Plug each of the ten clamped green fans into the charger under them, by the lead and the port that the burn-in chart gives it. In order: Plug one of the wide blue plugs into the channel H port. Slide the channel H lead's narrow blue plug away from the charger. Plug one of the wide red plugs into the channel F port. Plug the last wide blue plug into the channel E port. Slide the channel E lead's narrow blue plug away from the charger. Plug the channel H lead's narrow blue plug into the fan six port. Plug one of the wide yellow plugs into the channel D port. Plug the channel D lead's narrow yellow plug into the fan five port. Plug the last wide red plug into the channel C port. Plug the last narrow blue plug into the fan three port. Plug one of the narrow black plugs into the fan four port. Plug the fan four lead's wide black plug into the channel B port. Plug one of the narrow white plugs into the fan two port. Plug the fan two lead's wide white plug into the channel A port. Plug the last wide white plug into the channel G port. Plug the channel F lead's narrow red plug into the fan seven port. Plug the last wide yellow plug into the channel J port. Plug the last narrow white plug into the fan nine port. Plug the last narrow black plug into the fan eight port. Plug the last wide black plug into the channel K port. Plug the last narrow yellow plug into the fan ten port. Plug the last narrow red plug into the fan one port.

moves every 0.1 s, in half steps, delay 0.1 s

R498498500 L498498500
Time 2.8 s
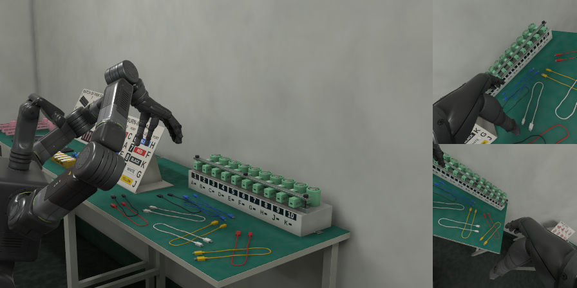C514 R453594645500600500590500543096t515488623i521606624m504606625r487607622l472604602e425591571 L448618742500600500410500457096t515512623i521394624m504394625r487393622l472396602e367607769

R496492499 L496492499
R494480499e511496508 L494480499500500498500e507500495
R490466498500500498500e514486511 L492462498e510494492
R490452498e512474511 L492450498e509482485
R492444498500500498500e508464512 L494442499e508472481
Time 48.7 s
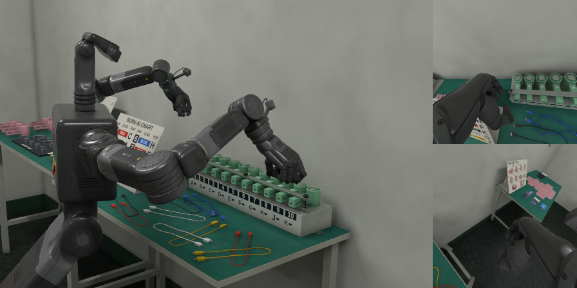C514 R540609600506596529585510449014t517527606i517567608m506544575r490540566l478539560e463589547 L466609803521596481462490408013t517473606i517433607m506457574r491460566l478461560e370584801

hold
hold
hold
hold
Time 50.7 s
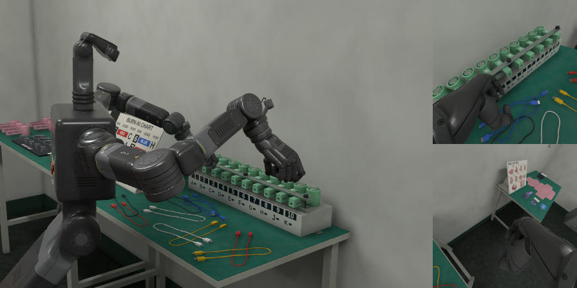C514 R540609600506596529585510449014t517527606i517567608m506544575r490540566l478539560e463589547 L488656763508593464405496469013t517473606i517433607m506457574r491460566l478461560e390588802

L534576439497536493500
L528574449497532495500
L524568460496526497500
L515556476498516498500e535538489
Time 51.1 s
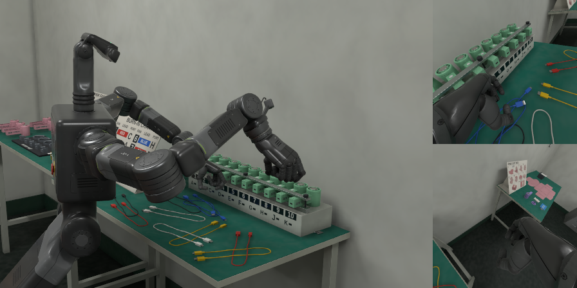C514 R540609600506596529585510449014t517527606i517567608m506544575r490540566l478539560e463590547 L494671751501592460400499494013t517473606i517433607m506457574r491460566l478461560e406593799

L506540491
L498520500
L498506502
hold
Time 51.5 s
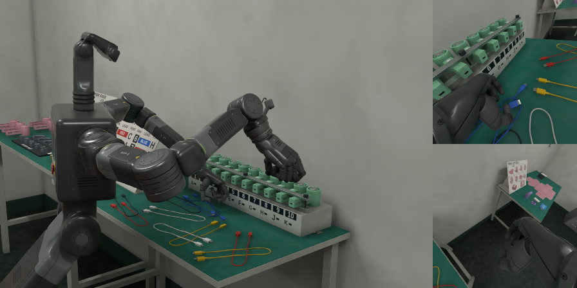C514 R540609601506596529585510449014t517527606i517567608m506544575r490540566l478539560e463589547 L496680748499591460400500501013t517473606i517433607m506457574r491460566l478461560e411598798

hold
hold
L498510498
L497524493
L496538489498502500500
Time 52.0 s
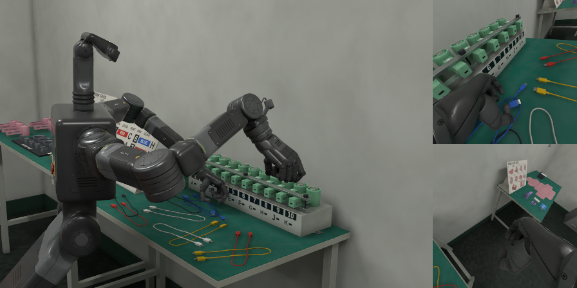C514 R540609600506596529585510449014t517527606i517567608m506544575r490540566l478539560e463589547 L496681747500592460400500501013t517473606i517433607m506457574r491460566l478461560e411598798

L498542491
L497540493
L497530495
L498518500
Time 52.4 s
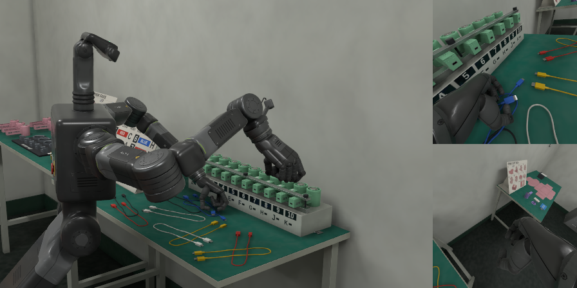C514 R540609600506596529585510449014t517527606i517567608m506544575r490540566l478539560e463589547 L496689745499591459400500502013t517473606i517433607m506457574r491460566l478461560e413603796

L498512502
L498508502
hold
Li499499502
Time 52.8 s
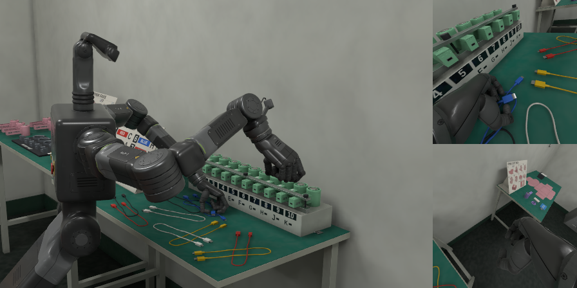C514 R540609600506596529585510449014t517527606i517567608m506544575r490540566l478539560e463589547 L496691745500591459400501502013t517473606i518434606m506457574r491460566l478461560e414604796

hold
Li499498502
Lt500495500i500503501
Li500504501
hold
Lt500497500i500499501
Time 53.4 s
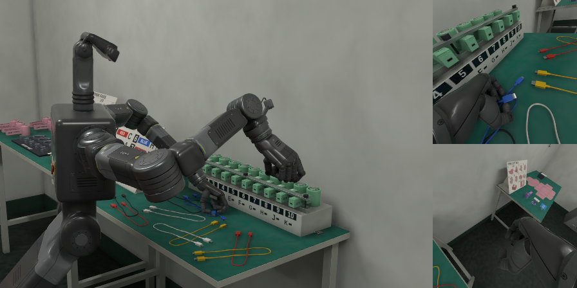C514 R540609600506596529585510449014t517527606i517567608m506544575r490540566l478539560e463589547 L496691745500591459400501502009t517470606i518436607m506457574r491460566l478461560e414604796

hold
Lt500498500
Lt500498500
Lt500498500
Lt500498500
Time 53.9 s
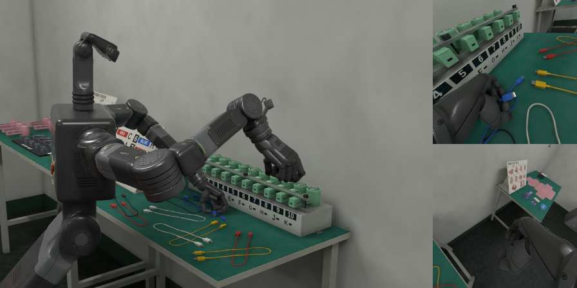C514 R540609600506596529585510449014t517527606i517567608m506544575r490540566l478539560e463589547 L496691745500591459400501502006t518467606i518435607m506457574r491460566l478461560e414604796

Lt500498500
Lt500498500
hold
Lt500498500
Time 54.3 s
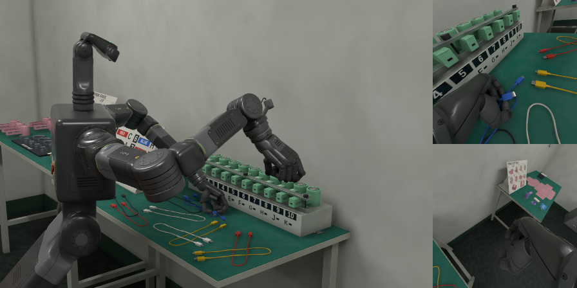C514 R540609600506596529585510449014t517527606i517567608m506544575r490540566l478539560e463589547 L496691745500591459400501502005t518465606i518435607m506457574r491460566l478461560e414604796

Lt500501499i500501500r500500499
Lt500499498i500503499m500500498r500500498l501500498
Lt500496497i500506498m500500497r500500497
Lm500500497r500500497l501500497
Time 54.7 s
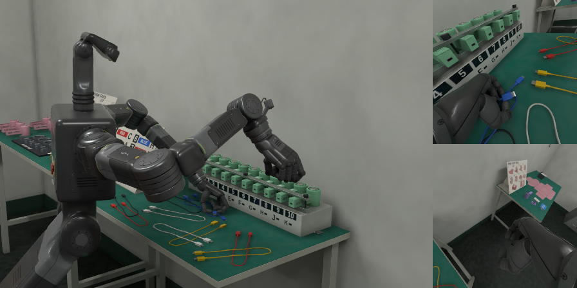C514 R540609600506596529585510449014t517527606i517567608m506544575r490540566l478539560e463589547 L496691745500591459400501502004t518465605i518435606m506457573r491460565l479461559e414604796

Li501505499m500500497r500500497
Li501505499m500500497r500500497l501500497
Lm500500497r499500497
Lm500500497r499500497l500500498
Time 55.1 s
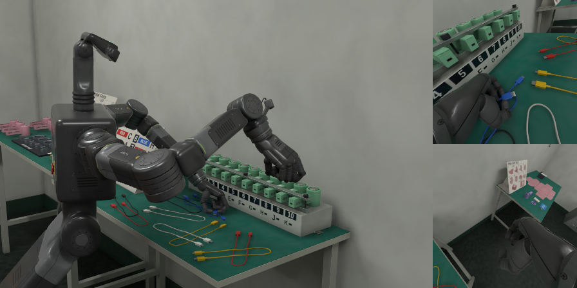C514 R540609600506596529585510449014t517527606i517567608m506544575r490540566l478539560e463589547 L496691745500591459400501502002t518464605i518436606m506457569r491460561l479461555e414604796

Lm500500497r500500497l500500498
L492502500t501497499m500500497l500500498
L492498500m500500497r500499498l500499498
L494488501m500499498
L496478501i500506499m500499498r499499499l500499499
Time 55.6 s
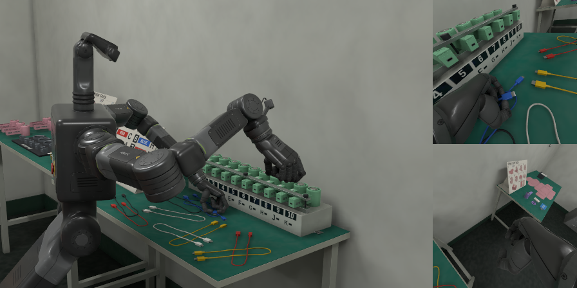C514 R540609600506596529585510449014t517527606i517567608m506544575r490540566l478539560e463589547 L496691745500591459400501502002t518464605i518436606m506456565r491460558l479460553e414604796

L498462502t500497499i500505499r500499499l500499499
L498456500t500499500i500502500m500499499
L498456500m500500501r500498500l500499500
L498466500t500499500m500500502l500500501
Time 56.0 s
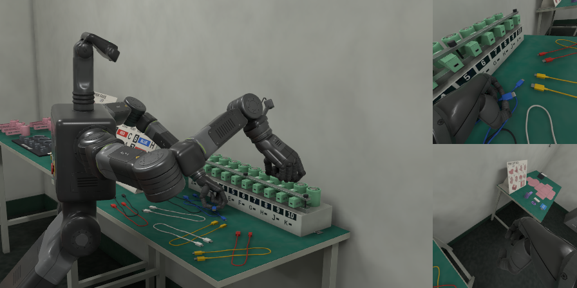C514 R540609601506596529585510449014t517527606i517567608m506544575r490540566l478539560e463589547 L496685745500591459400500502003t518464605i518437607m506455563r490459557l478459551e412601797

L498478500r500499501
Lt500498499m500500502
hold
hold
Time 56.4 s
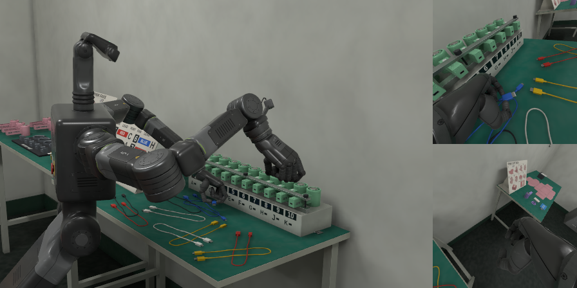C514 R540609600506596529585510449014t517527606i517567608m506544575r490540566l478539560e463589547 L495681745499591459400500502004t518465606i518437608m506455565r490457558l478459552e411599798

L500486502
L500474502
L500466500
L498468500
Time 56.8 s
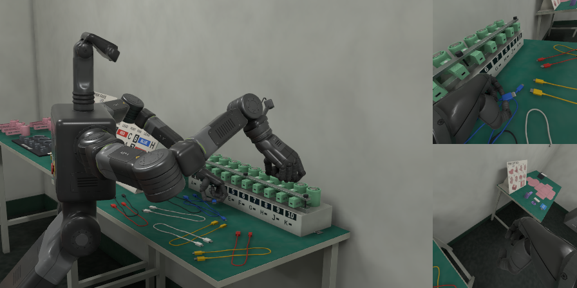C514 R540609600506596529585510449014t517527606i517567608m506544575r490540566l478539560e463589547 L496679745499591459400500502004t518465606i518437608m506455566r490457558l478459552e410599798

L496480499e500486500
L498490502
hold
hold
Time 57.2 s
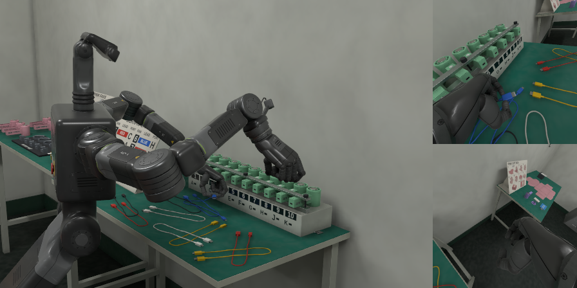C514 R540609600506596529585510449014t517527606i517567608m506544575r490540566l478539560e463589547 L496675745499591459400500502004t518465606i518437608m506455566r490457558l478459552e409596798

hold
B501494500
B503485500
B506473501
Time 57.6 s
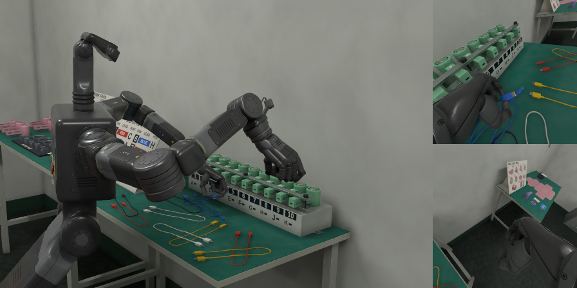C514 R540609600506596528585510449014t517527606i517567608m506544575r490540566l478539560e463589547 L496675745500591459400500502004t518465606i518437608m506455566r490457558l478459552e410596798

B508462501
B510452501
B511445501
B512441501
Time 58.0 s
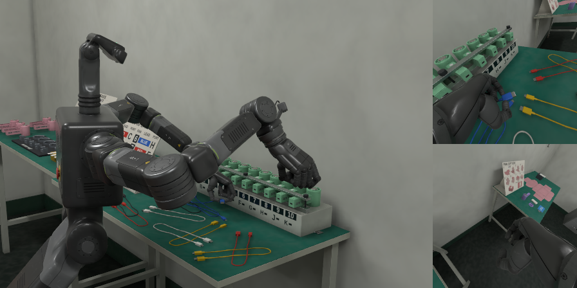C514 R549609585506596529585510449014t517527606i517567608m506544575r490540566l478539560e471589534 L504675730499591459400500502004t518465606i518437608m506455566r490457558l478459552e417596785

B513438501
B513438501
B512441502
B511444502
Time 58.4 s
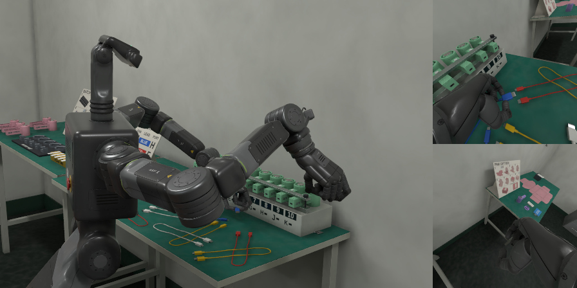C514 R563609563506596529585510449014t517527606i517567608m506544575r490540566l478539560e484589513 L517675708500591459400500501004t518465606i518437608m506455566r490457558l478459552e429596763

B510449501
B509457500
B507467500
B505478501
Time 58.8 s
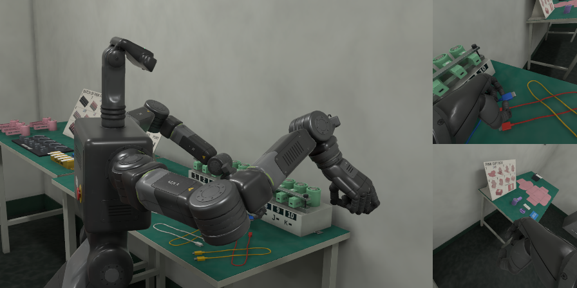C514 R573610545505596529586511449014t517527606i517567608m506544575r490540566l478539560e495589494 L527675690500591459400500501004t518465606i518437608m506455566r490457558l478459552e439596744

B502490501
hold
hold
hold
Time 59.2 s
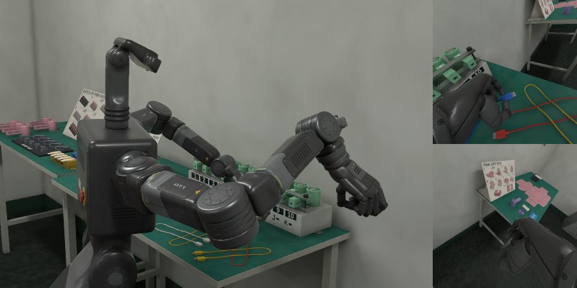C514 R575609543506596529586510450014t517527606i517567608m506544575r490540566l478539560e499589489 L529675687500591459400500501004t518465606i518437608m506455566r490457558l478459552e442596739

hold
hold
hold
hold
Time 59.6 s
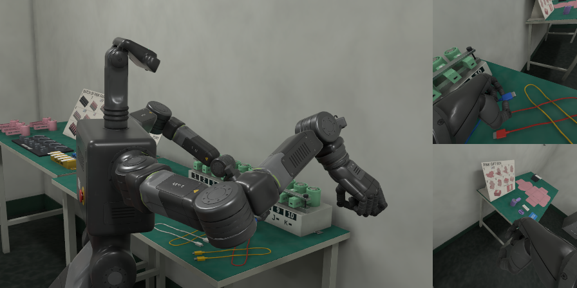C514 R575609543505596529586510449014t517527606i517567608m506544575r490540566l478539560e499589489 L529675687500591459400500501004t518465606i518437608m506455566r490457558l478459552e442596739

hold
L496498507500488500500
L498500512500474500500
L498500518500458500500e470538508
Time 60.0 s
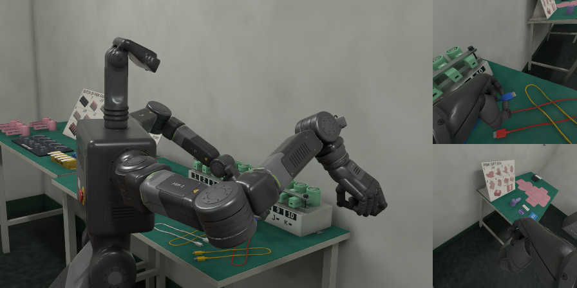C514 R575609543506596529586510449014t517527606i517567608m506544575r490540566l478539560e499589489 L529675688501591459400500496004t518465606i518437608m506455566r490457558l478459552e442596739

L499500524500444500500e462556509
L500498531500436500500
L502496531500434500500r499501501l501500501
L502496529500436500500t500497499i500503499r499500500l501500500
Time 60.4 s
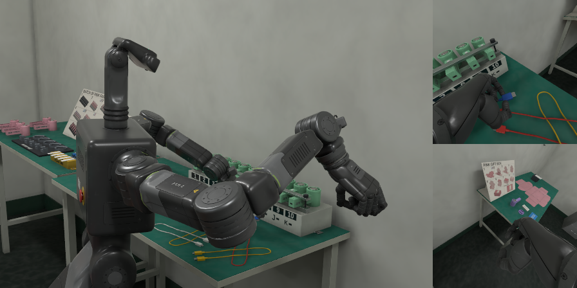C514 R575609543506596529586510449014t517527606i517567608m506544575r490540566l478539560e499589489 L530675693516591462408500461004t518465606i518437608m506455566r490458558l478459552e436604741

L501498527500434500500t501496498i501504498m500500499r500500499
L501498527500434500500t501495498i501505498m500500498r500499498l500500499
L501500527500436500500l500499499e533514488
L501500527500436500500t500494498i501506498m500500498l500499499e544506484
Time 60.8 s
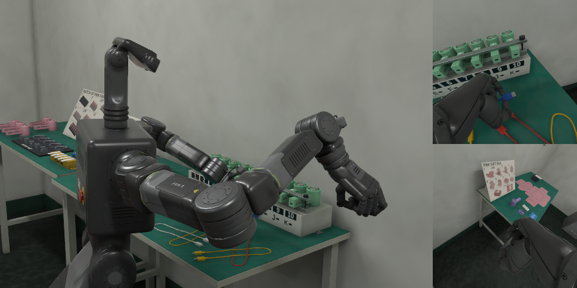C514 R575609543506596529586510449014t517527606i517567608m506544575r490540566l478539560e499589489 L531674699530591472433500426003t518464605i518437607m506455564r490457557l478459552e437609740

L501500527500436502500
L503500527500436502500
L503500525500436502500i501506497r500500499
L501500525500436500500
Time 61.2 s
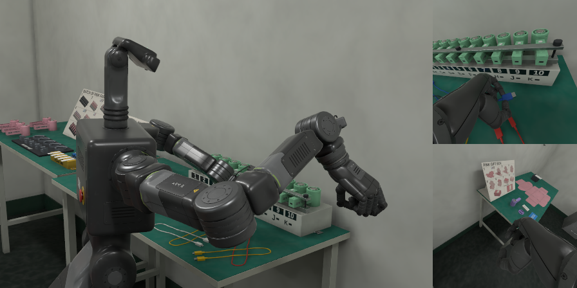C514 R575609543506596529586510449014t517527606i517567608m506544575r490540566l478539560e499589489 L532675704539591487470499405003t518464606i518438608m506455563r490457557l478458551e445611736

L501500525500436500500
L501500527500436502500
L503502527500436502500e553504468
L503504527500436502500e557488468
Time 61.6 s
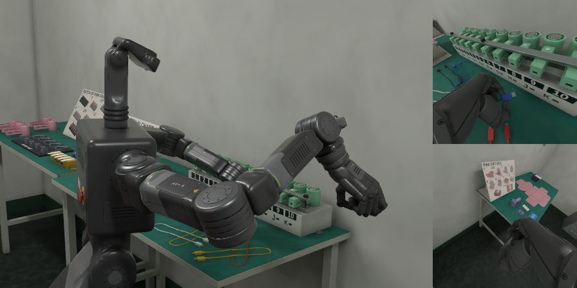C514 R575609543506596529586510449014t517527606i517567608m506544575r490540566l478539560e499589489 L532675710541591504513498401003t518464606i518438608m506455563r490457556l478458551e455615731

L503510527500436500500i501505498e558482466
L505524527500440500500t501494497i501506497e552492463
L509538528500446500500e545510460
L515540527500464500500
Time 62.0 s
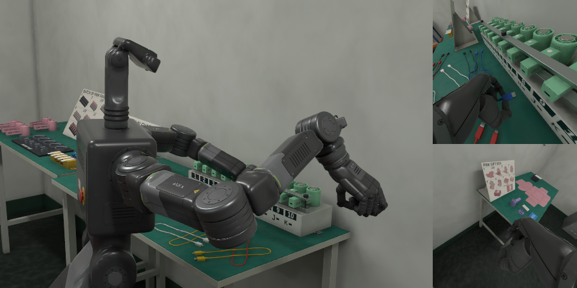C514 R575609543506596529586510449014t517527606i517567608m506544575r490540566l478539560e499589489 L533678716536591520552498415002t518464606i518438608m506455563r490457556l478458551e465613725

L518534524500482500500t501495498i501505498
L517520520500494500500i501504498
L511512514t500496498
Lt500498499i500502499
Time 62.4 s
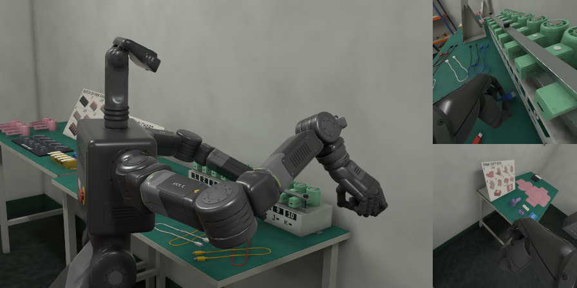C514 R575609543505596529586510449014t517527606i517567608m506544575r490540566l478539560e499589489 L537684720533591524562498422003t518464606i518437608m506455563r490457556l478458551e470616719

Lm500500501r500500501l500501501
Lm500500502r500500502
L498500502l501501502
hold
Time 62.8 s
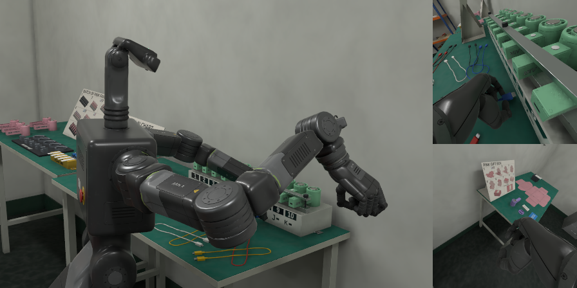C514 R575609543506596529586510449014t517527606i517567608m506544575r490540566l478539560e499589489 L537685721533591524562498422003t518464606i518437608m506455564r490457557l478459552e470617719

hold
hold
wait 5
L497496506502500500500
L498496508504498499500
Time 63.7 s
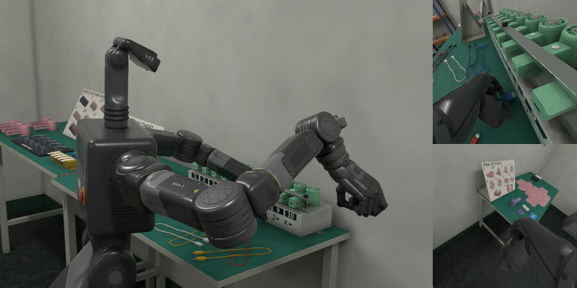C514 R575609543506596529586510449014t517527606i517567608m506544575r490540566l478539560e499589489 L537685721533591524562498422003t518464606i518437608m506455565r490457558l479459553e470617719

L498496510504498499500
L500496508
L501498506502500500500
L501498504
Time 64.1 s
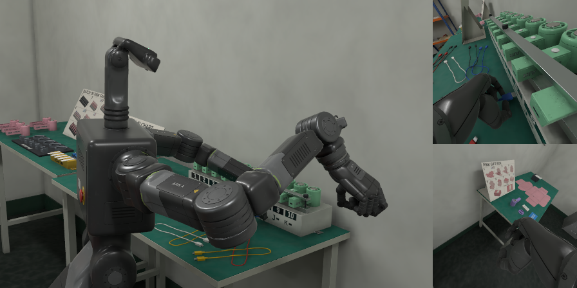C514 R575609543506596529586510449014t517527606i517567608m506544575r490540566l478539560e499589489 L537684722533591527563500422003t518464606i518437608m506455565r490457558l479459553e471617719

L501498504
L501498504
hold
hold
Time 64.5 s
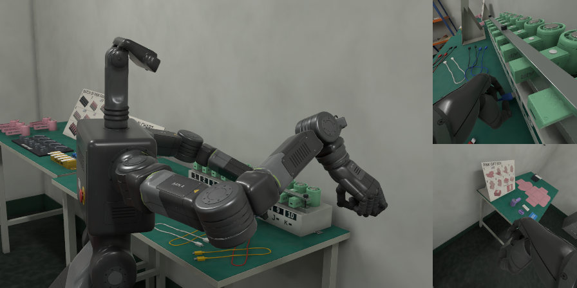C514 R575609543506596529586510449014t517527606i517567608m506544575r490540566l478539560e499589489 L538684723532591527563501422003t518464606i518437608m506455565r490457558l479459553e471616718

hold
Lt501496498i501505498m500500501r500501500
L500498502t501494497i501506497m500500499r500500499l500500499
hold
L502498502m500500498r500499498l500499498
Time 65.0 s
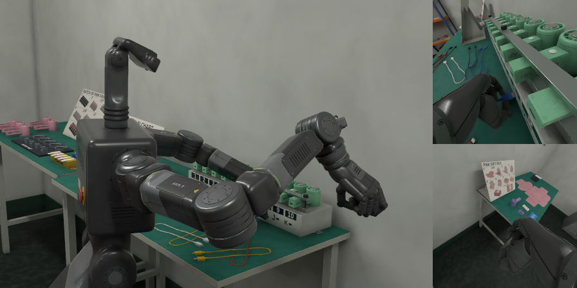C514 R575609543505596529586510449014t517527606i517567608m506544575r490540566l478539560e499589489 L538685723532591527563501422003t518464605i518438607m506455565r490458558l479459553e471617718

L503498505500498500500
Lt500493497i501506497
L505498507500496500500t501492497i502508497
L504498509500496498500t501490496i502510496
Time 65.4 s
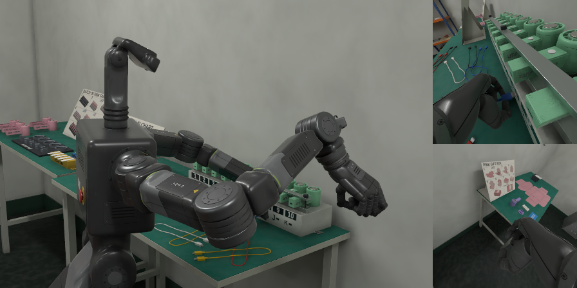C514 R575609543506596529586510449014t517527606i517567608m506544575r490540566l478539560e499589489 L539685723532591527563501423003t518464605i518437607m506455563r490457556l478458551e472617718

L505498507t502489495i502511495
Lt503488494i502513494
L503498507500500500500t503486493i502514493
Li503514493
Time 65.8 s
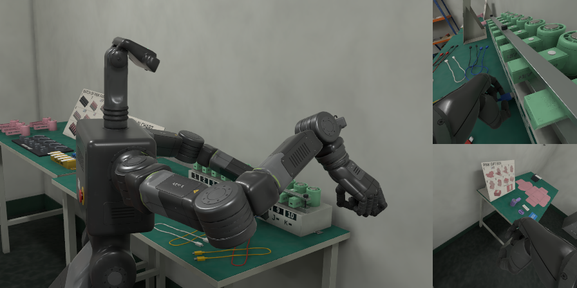C514 R575609543506596529586510449014t517527606i517567608m506544575r490540566l478539560e499589489 L539684723532590528565501424002t516463605i518437607m506455563r490457556l478458551e472617717

hold
L501498504500502500500t504488494i503512494
L498498502500504500500t504489494i502512494
L496498499500506500500t504490495i501511494
